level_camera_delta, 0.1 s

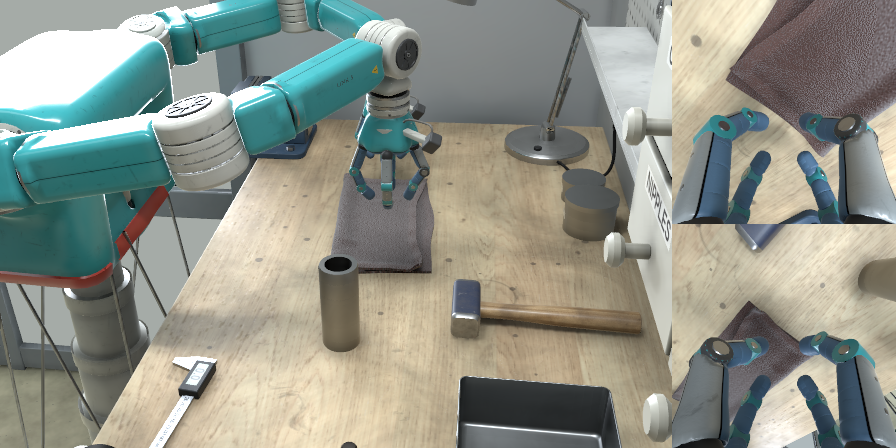R 57 539 1025, 1 100 0, -99 0 11, 41, tips 0 -27 123, 27 0 123, 0 27 123, -27 0 123. L 69 628 1356, 0 100 0, -11 0 -99, 40, tips 0 27 123, 27 0 123, 0 -27 123, -27 0 123. Camera 696, -2 50 87, 100 4 0

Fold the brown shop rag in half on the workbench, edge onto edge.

R488487489500500501499t500500500i501500500m500501500r500500500 L496504501500500500499t500500500i500500500m500500500r500500500
